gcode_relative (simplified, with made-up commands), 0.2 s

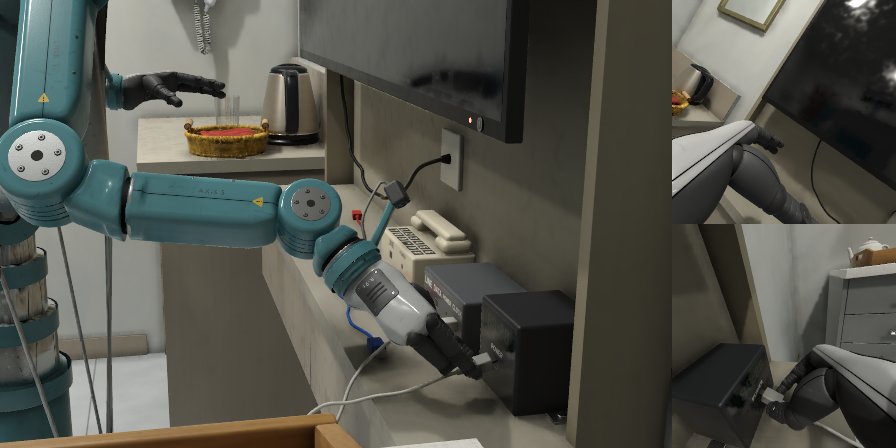R 306 -694 40, 68 -26 -69, -41 -91 -7, 5, tips 17 32 124, 16 59 126, 7 45 62. L 379 137 227, 47 -86 -18, -88 -45 -11, 96, tips 15 12 123, 21 -106 124, 4 -106 125. Base. Camera -257 -1345 405, 51 82 -25, 85 -53 0

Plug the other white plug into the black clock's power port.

T1 G91 G1 X0.0 Y0.0 Z0.0 A0.0 B0.0 C0.0 S0.0
T1 M100 (thumb) -0.9 -0.1 0.1
T1 M100 (middle) 0.0 -0.1 1.0
